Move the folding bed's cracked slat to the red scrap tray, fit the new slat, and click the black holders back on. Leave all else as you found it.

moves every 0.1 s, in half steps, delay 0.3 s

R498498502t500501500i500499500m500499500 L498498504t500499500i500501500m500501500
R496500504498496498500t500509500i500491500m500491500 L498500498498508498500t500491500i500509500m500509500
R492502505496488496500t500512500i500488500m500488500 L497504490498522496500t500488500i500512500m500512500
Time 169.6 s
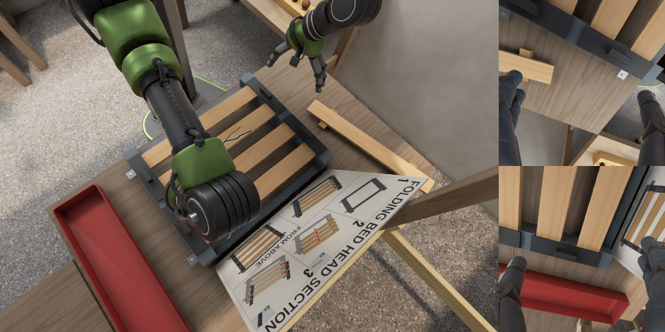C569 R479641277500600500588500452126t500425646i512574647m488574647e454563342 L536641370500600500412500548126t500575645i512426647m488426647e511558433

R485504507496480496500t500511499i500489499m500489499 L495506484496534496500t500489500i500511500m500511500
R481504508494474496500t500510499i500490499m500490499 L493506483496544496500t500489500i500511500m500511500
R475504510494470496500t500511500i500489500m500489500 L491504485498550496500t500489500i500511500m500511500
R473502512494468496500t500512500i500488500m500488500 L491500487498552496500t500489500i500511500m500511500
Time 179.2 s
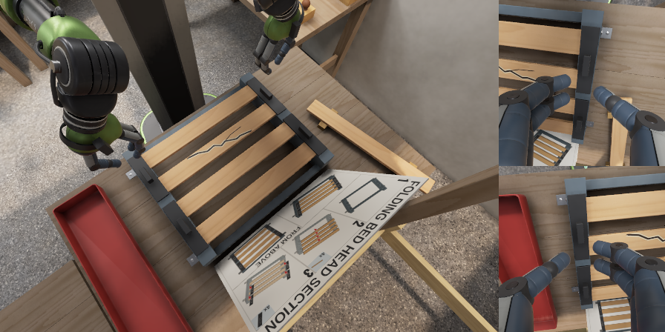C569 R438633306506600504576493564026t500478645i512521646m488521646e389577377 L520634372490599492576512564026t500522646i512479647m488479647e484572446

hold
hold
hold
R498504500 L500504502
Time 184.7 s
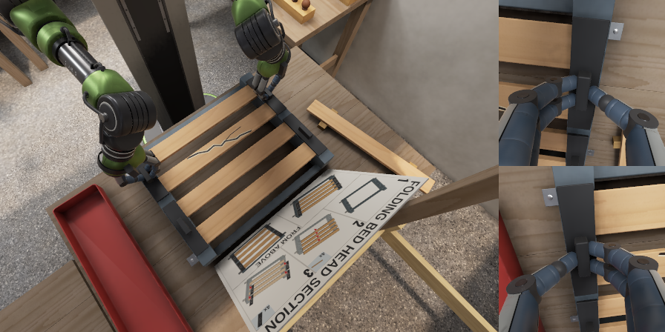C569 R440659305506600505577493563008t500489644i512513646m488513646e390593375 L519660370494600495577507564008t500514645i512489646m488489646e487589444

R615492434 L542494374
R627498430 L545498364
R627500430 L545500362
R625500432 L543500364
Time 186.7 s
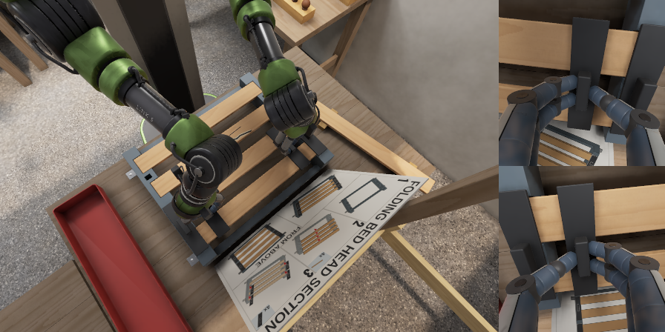C569 R479661283506600505577493563011t500487645i512515646m488515646e425584346 L533661327494600495577508563012t500516645i512487646m488487646e499592401

R503458536498466500500t500479500i500519500m500519500 L514450503t500519500i500480500m500480500
R506474548498454500500t500479500i500519500m500519500 L537456505502496500500t500520500i500479500m500479500
R507488556498448500500t500486500i500513500m500513500 L557470509502494498500i500485500m500485500
R509496555498448500500 L573486510502490498500
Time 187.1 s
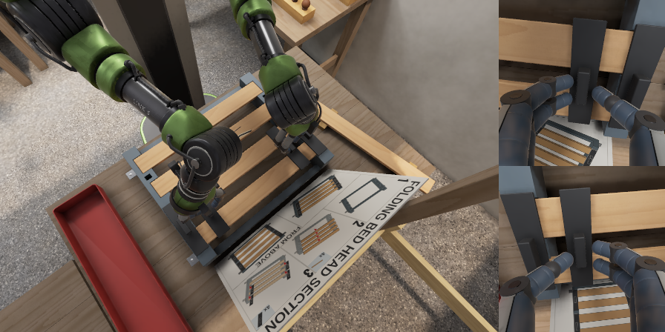C569 R479655284506600505574493567028t500478645i512523646m488523646e423585348 L533658327494600495577508563028t500524645i512479646m488479646e499592402

R509500555498448500500 L581494511502490498500
R507500556498448500500 L585498511502490498500
R507500556498446500500 L585498511502490498500
R507500556498446500500 L585498513504490496500
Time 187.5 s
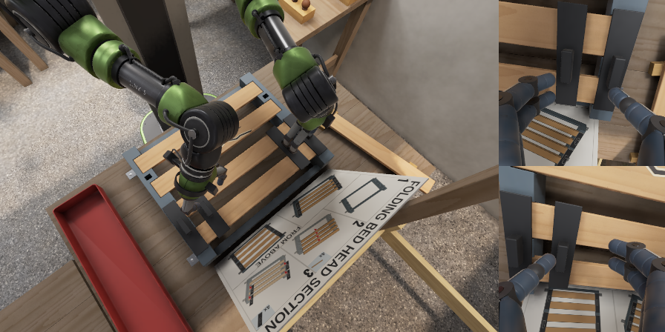C569 R480653293504600505553494584061t500460645i512539646m488539646e418588354 L542653328495600495575507566062t500540645i512461647m488461647e500591400

R507500556498446498500 L583498513504490496500
R507500558498448498500 L585498511502490496500
R507500556498448498500 L585498511502490496500
R507500556498448500500 L585502511502492496500
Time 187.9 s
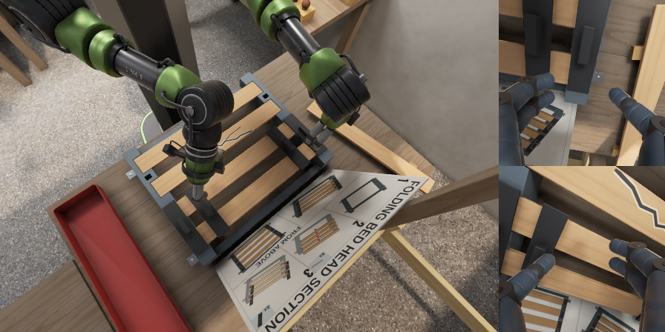C569 R482653301502600505527495596062t500460645i512539646m488539646e413590360 L556653330496600497571505570062t500540645i512461647m488461647e505590397

R507500556498446500500 L583506513502492498500
R507500556498446500500 L583512513502494498500
R507500556498446500500 L583516511
R507500558500448500500 L581520511
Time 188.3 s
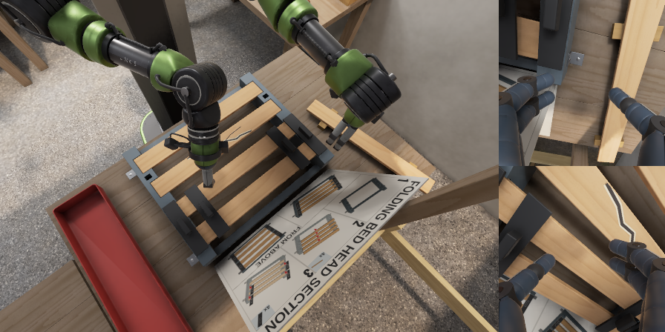C569 R483654310501600504499496600062t500460645i512539646m488539646e407592365 L569653332498600498568503574062t500540645i512461647m488461647e510588392

R507500556500448500500 L577524512500498498500
R507500556500448498500 L573526510
R507500556498448498500 L567526511
R506500552498450498500 L553520508
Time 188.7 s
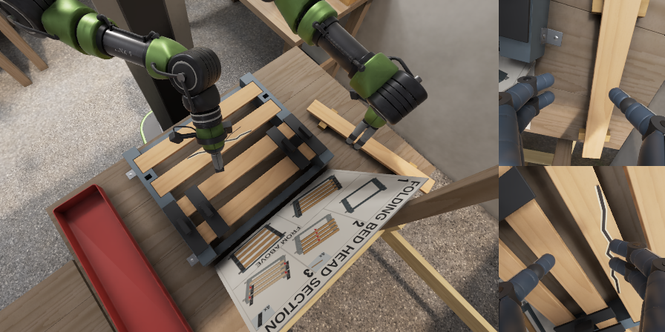C569 R484654318499600503470497595062t500460645i512539646m488539646e401593369 L583656333498600498566503575062t500540645i512461647m488461647e518585388

R506500546498456500500 L539514507
R503500532500470500500 L522506504
hold
hold
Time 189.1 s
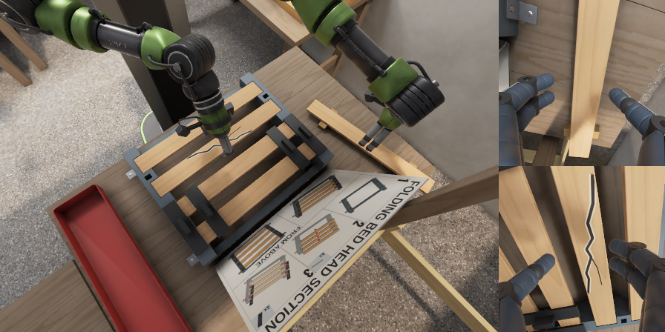C569 R486654327499600502445498583062t500460645i512539646m488539646e396593371 L593661335498600498565502576062t500540645i512461647m488461647e525581384

hold
hold
hold
hold
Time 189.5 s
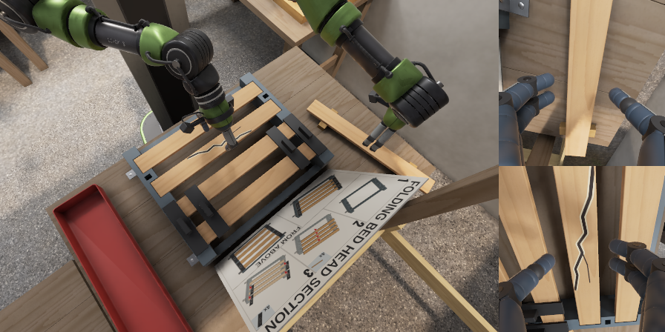C569 R486654330498600502436498577062t500460645i512539646m488539646e395593372 L596661335499600498565502576062t500540645i512461647m488461647e527580383

hold
L496498500
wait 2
R498516502 L498516502
R498532502 L498534502
R498550504 L500554504
R498554502 L500560502
R498552502 L498558502
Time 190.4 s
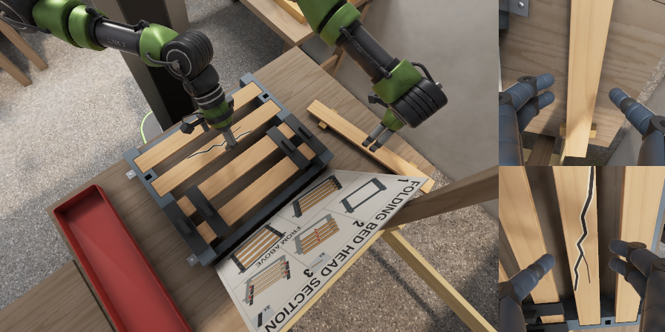C569 R486655330498600502437498577062t500460645i512539646m488539646e395593372 L595663335499600498565502576062t500540645i512461647m488461647e527580383

R498544502 L496548502
R498530502 L496530502
hold
hold
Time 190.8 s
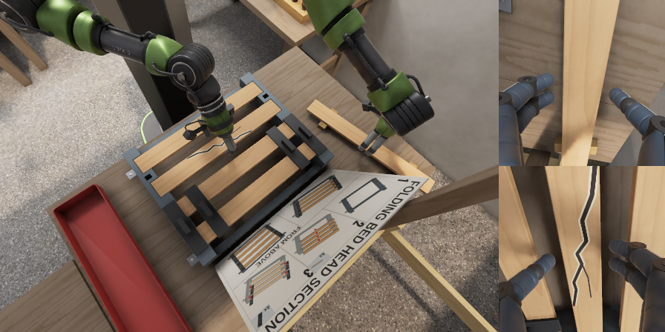C569 R486663330498600502437497577062t500460645i512539646m488539646e395593372 L596672335499600498565502576062t500540645i512461647m488461647e531576379

hold
L498498502
hold
hold
Rt500504500i500496500m500496500 Lt500496500i500504500m500504500
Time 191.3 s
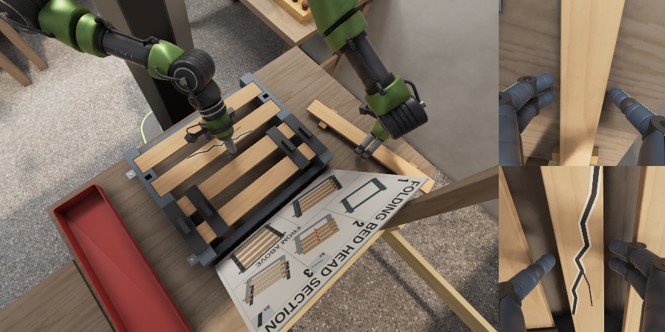C569 R486666330498600502437498577062t500460645i512539646m488539646e396593372 L595675335499600498565502576062t500540645i512461647m488461647e533574377

Rt500505500i500495500m500495500 Lt500495500i500505500m500505500
Rt500505500i500495500m500495500 Lt500495500i500505500m500505500
Rt500505500i500495500m500495500 Lt500495500i500505500m500505500
Rt500504500i500495500m500495500 Lt500495500i500505500m500505500
Rt500504500i500495500m500495500 Lt500495500i500505500m500505500
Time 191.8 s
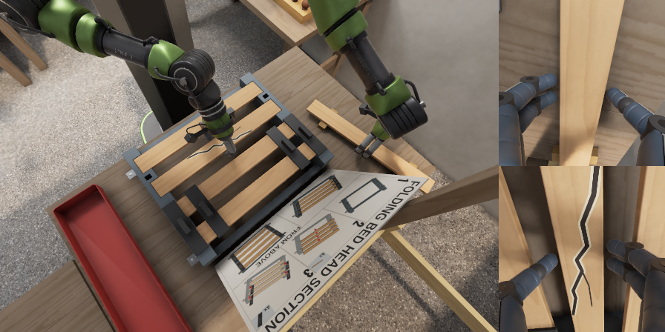C569 R486666330498600502437498577055t500464645i512536646m488536646e396593372 L596675335499600498565502576055t500537645i512464647m488464647e534574377

Rt500499500i500495500m500495500 Lt500500501i500505500m500505500
Rt500505499i500496499m500496499 Lt500495499i500504499m500504499
Rt500515497i500490498m500490498 Lt500484496i500511498m500511498
R498500500t500526492i500483495m500483495 Lt500474491i500517495m500517495
R498496500t500526491i500481495m500481495 L498494500t500474491i500519495m500519495
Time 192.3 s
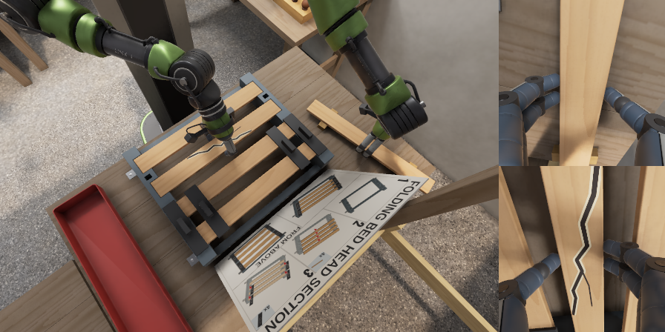C569 R486666330498600502437498577048t500467645i512531647m488531647e396593372 L596675335499600498565502576048t500533646i512469647m488469647e534574377

R498486500t500526491i500479494m500479494 L498478500t500474491i500521494m500521494
R496472500 L496456504500502500500
R492460495500506498500t500525492 L487434519500510500500
R487452487500512498500 L475420540500518500500
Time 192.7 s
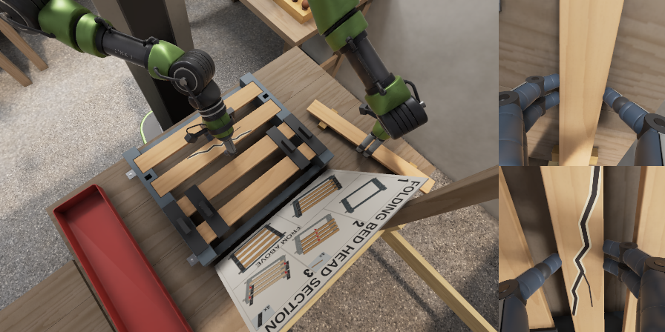C569 R486666330498600502437498577044t500469644i512530646m488530646e396593372 L596675335499600498565502576044t500530645i512469647m488469647e533574377

R474454472500524500500 L457420564500530500500
R458460455498534502500 L439426585500540500500
R441470437498544502500 L422440597500548500500
R430478425498548502500 L410452600500552500500
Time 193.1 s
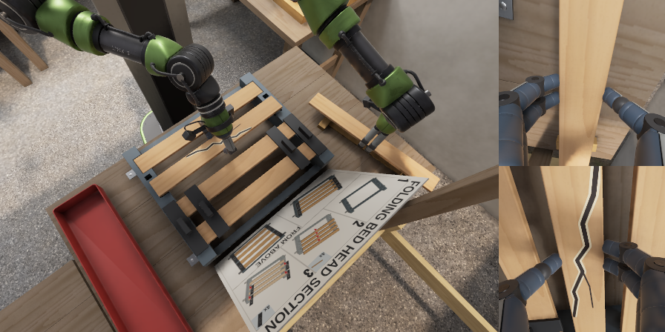C569 R486661329499600502438498579044t500469644i512530646m488530646e395593372 L595667337499600498568502573044t500530645i512469647m488469647e527580384

R421484420500550502500 L401462596502552500500
R425488422500550500500t500517494i500487497m500482495 L393470591502552500500
R430490423500550502500t500509498i500491499m500489498 L386478579500552500500
R436492431498546502500t500489509i500507506m500507506 L387484567500550500500
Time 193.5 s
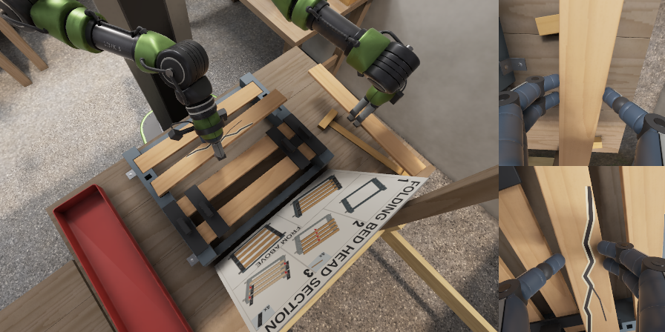C569 R480656322500600502455498589022t500481641i512518643m488523645e393593373 L585658351498600498583503555044t500530645i512469647m488469647e510590402

R454492452498532502500t500489509i500506506m500506506 L417490543500536500500
R474496474t500492506i500503504m500504504
Rt500500502i500498501m500498501
Rt500503501i500495500m500496500
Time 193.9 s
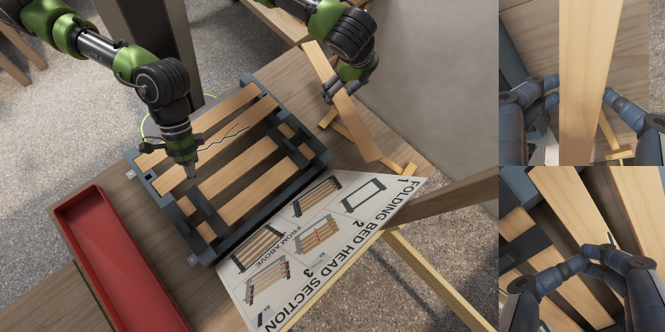C569 R468654309500600503480497598000t500495639i512508642m488508642e393593373 L568654363498600499595502530044t500530645i512469647m488469647e491593420

Rt500504500i500495500m500496500
Rt500505500i500495500m500496500 L498498502
Rt500505500i500495500m500496500
R503498510500496500500t500491500i500510500m500508500
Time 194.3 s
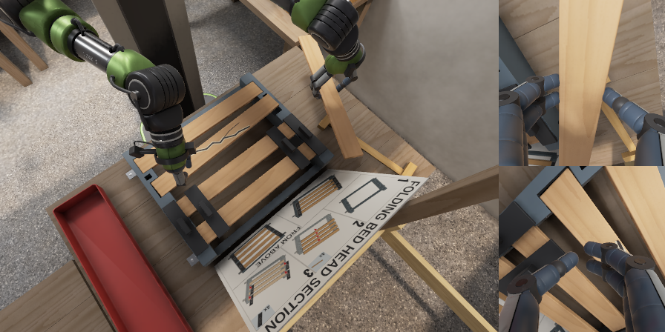C569 R465654306500600502488498599006t500488645i512510647m488511646e393593373 L562653366498600500598502521044t500530645i512469647m488469647e487593425

R516500521500486500500t500481500i500519500m500518500
R531502538500476500500t500477500i500522500m500521500
R545504555500464500500t500476500i500524500m500524500
R553506566500458498500i500518500m500518500
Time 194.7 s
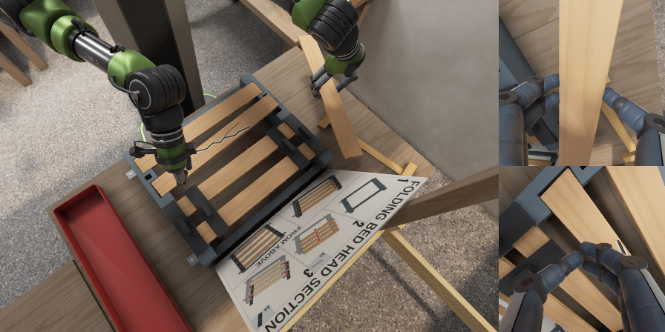C569 R466654306500600502487498599000t500491645i512507647m488508646e393593373 L562653366498600500598502521044t500530645i512469647m488469647e487593425

R558506572500454498500
R560506573500452498500
R560506575500450500500
R558506572500454500500
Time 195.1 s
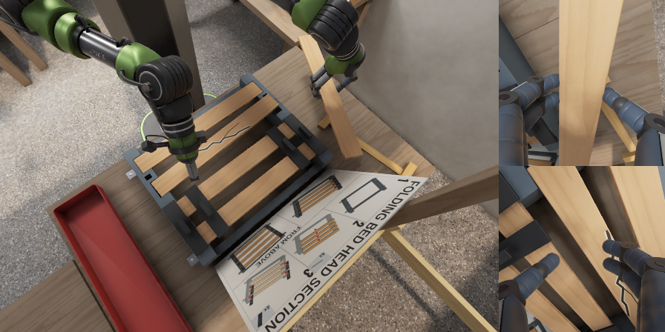C569 R472654313499600502472498596055t500463646i512534647m488535647e393593373 L562653366498600500598502521044t500530645i512469647m488469647e487593425

R549506562500460500500
R538504547502470498500
hold
R509500513
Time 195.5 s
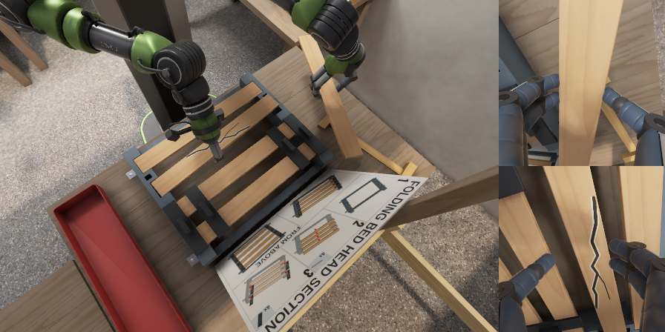C569 R481656324498600501448498585063t500460646i512539647m488539646e394593372 L562653366498600500598502521044t500530645i512469647m488469647e487593425

hold
R500498502500498500500
hold
hold
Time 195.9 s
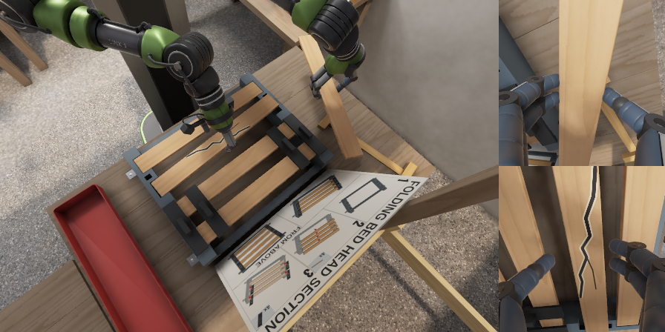C569 R486656330499600501437498578063t500460646i512539647m488539646e395593372 L562653366498600500598502521044t500530645i512469647m488469647e487593425

hold
R495518506502496498500
R493538509504494496500
R493554511504492496500
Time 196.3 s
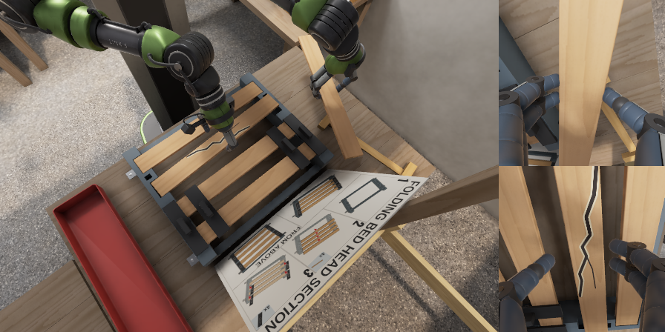C569 R486656330499600501436498577063t500460646i512539647m488539646e395593372 L562653366498600500598502521044t500530645i512469647m488469647e487593425

R495554506
R496538504
hold
R498506502
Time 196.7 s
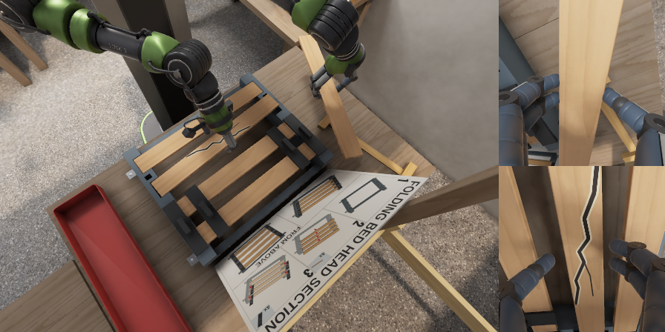C569 R486662331500600503434498575063t500460646i512539647m488539646e394593372 L562653366498600500598502521044t500530645i512469647m488469647e487593425

Lt500476493i500522494m500522494
hold
hold
R498500500t500504500i500496500m500496500
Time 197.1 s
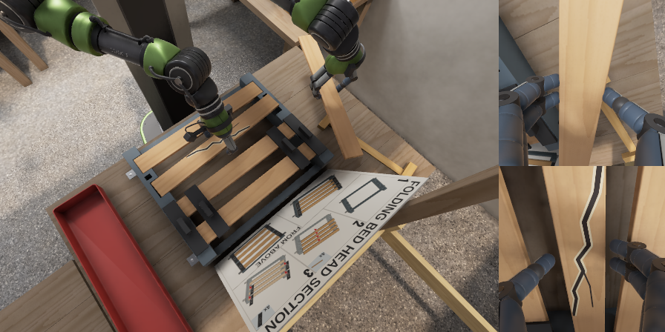C569 R486666332501600503433498575063t500460646i512539647m488539646e394593372 L562653366498600500598502521044t500530645i512469647m488469647e487593425

Rt500505500i500495500m500495500
Rt500505500i500495500m500495500
Rt500505500i500495500m500495500
Rt500505500i500495500m500495500
Rt500505500i500495500m500495500
Rt500505500i500500499m500495500
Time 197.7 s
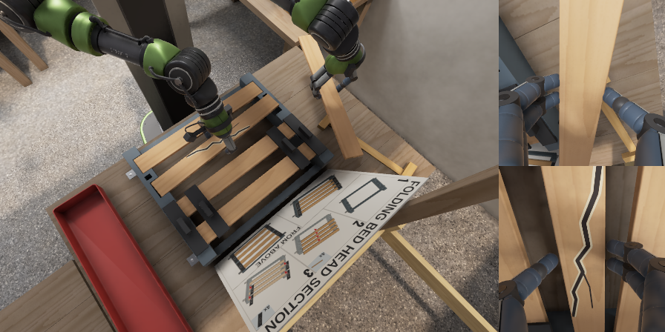C569 R486666331501600503433498575054t500464646i512535647m488535646e394593372 L562653366498600500598502521044t500531645i512470647m488470647e487593425

Rt500505499i500496499m500496499
Rt500515496i500488498m500489498
Rt500524491i500480495m500482495
R498496502t500526491i500479495m500480495 L498498504
R498484502i500478494m500478494 L498496520
R496468500500502498500 L495494543
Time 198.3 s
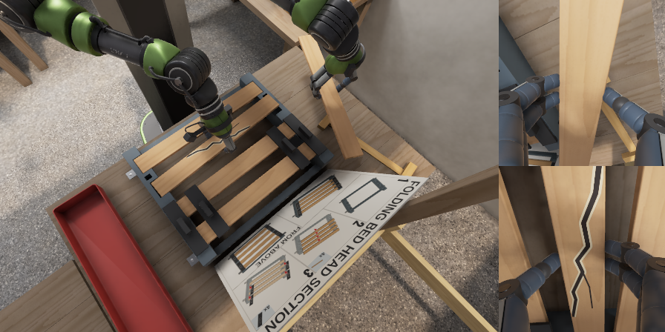C569 R486666331501600503433498575046t500469645i512532646m488532647e394593372 L562653366498600500598502521044t500531645i512470647m488470647e487593425

R489456489500510500500 L481494568
R478450476500522500500 L464494581
R464454457500534500500 L439498561500502500500
R447462440500544502500 L424498524500506498500
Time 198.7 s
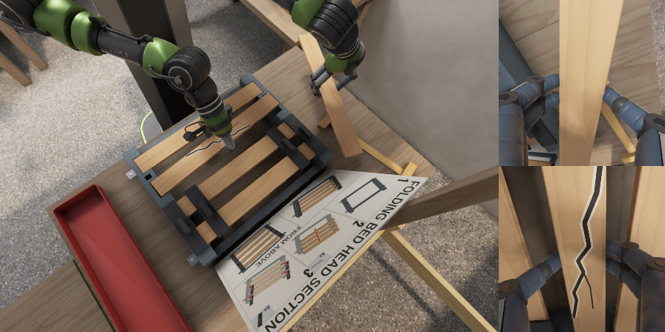C569 R486664331501600503434498575044t500471645i512531646m488531646e394593372 L562653369498600500598502522044t500531645i512470647m488470647e485592426

R432474425500550504500 L421498490500516498500
R423482414498554504500 L429496472500528498500
R418490408498556504500m500474493 L435498461500538500500
R416494406498556504500 L436498453500542502500
